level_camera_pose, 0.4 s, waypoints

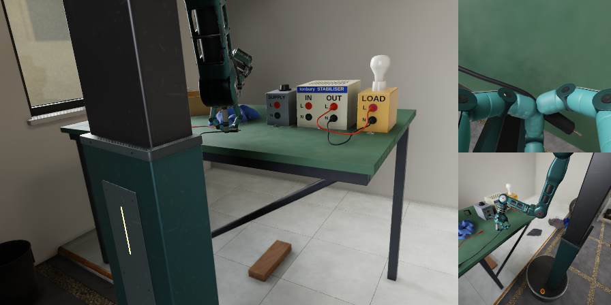R -29 268 1100, 1 100 2, 87 0 -49, 0, tips 0 -7 134, 10 6 137, -6 4 137. Base. Camera 305, -2 30 95, 100 8 0
R493567525501600502587500451000t500500500i500500500m500500500 B500500500

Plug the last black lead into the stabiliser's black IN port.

R511564537517598510599484494011t500511490i475486477m525486476
